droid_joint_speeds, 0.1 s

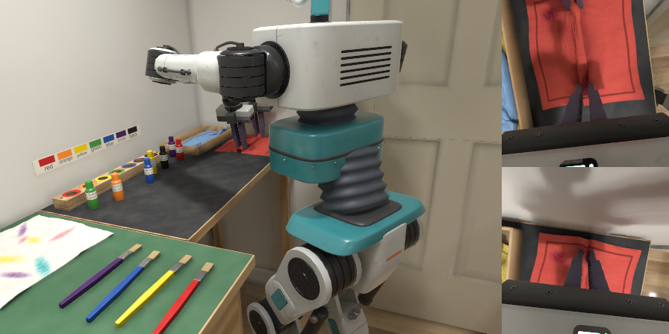R joints 102 20 -125 70 -83 70 -73, 595 -214 16, 13 -22 -97, -86 -51 0, 12. L joints 93 9 -106 81 92 -59 13, 507 -58 16, 14 -24 -96, -87 -50 0, 13. Torso joints 307. Base. Camera -541 647 397, 77 -54 -34, -59 -80 -5

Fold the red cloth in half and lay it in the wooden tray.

[-0.01, 0.00, 0.00, -0.01, 0.00, 0.00, -0.01, 0.91, -0.01, 0.00, 0.00, -0.01, 0.00, 0.01, -0.01, 0.91, 0.000, 0.000, 0.000, 0.00]
